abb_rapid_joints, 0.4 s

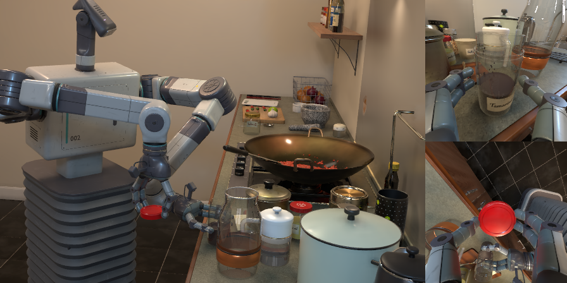R joints 116 24 -109 80 110 -83 -143, 659 -133 150, 0 0 -100, -97 -26 0, 55, tips 0 -35 145, 12 38 146, -12 36 146. L joints 105 10 -128 99 -164 93 38, 651 94 51, 96 25 -14, 26 -97 0, 78, tips 0 48 146, 12 -47 147, -12 -46 147. Torso joints 266. Camera 1790 -896 701, -74 62 -26, 63 77 4
T_ROB_R: MoveAbsJ [115.8,23.7,-109.4,80.3,109.8,-82.5,-142.8], vmax, fine, tool0;
T_ROB_R: g_MoveTo 55.3;
T_ROB_R: Set_thumb [0.0,-35.4,145.0];
T_ROB_R: Set_index [11.5,37.7,146.4];
T_ROB_R: Set_middle [-11.5,36.3,146.2];
T_ROB_L: MoveAbsJ [104.7,10.3,-127.5,99.5,-164.1,93.0,37.9], vmax, fine, tool0;
T_ROB_L: g_MoveTo 77.7;
T_ROB_L: Set_thumb [0.0,48.2,145.9];
T_ROB_L: Set_index [11.5,-46.6,146.7];
T_ROB_L: Set_middle [-11.5,-46.4,146.5];
Set_torso [266.4];

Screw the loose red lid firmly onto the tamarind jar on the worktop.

T_ROB_R: MoveAbsJ [115.8,15.8,-108.3,76.2,111.2,-83.7,-138.9], vmax, fine, tool0;
T_ROB_R: g_MoveTo 40.4;
T_ROB_R: Set_thumb [0.0,-11.8,138.6];
T_ROB_R: Set_index [11.5,16.1,142.5];
T_ROB_R: Set_middle [-11.5,16.9,142.4];
T_ROB_L: MoveAbsJ [104.9,10.4,-127.4,99.6,-164.1,93.1,37.9], vmax, fine, tool0;
T_ROB_L: g_MoveTo 45.6;
T_ROB_L: Set_thumb [0.0,35.9,145.9];
T_ROB_L: Set_index [11.5,-32.0,146.7];
T_ROB_L: Set_middle [-11.5,-33.6,146.5];
Set_torso [265.5];
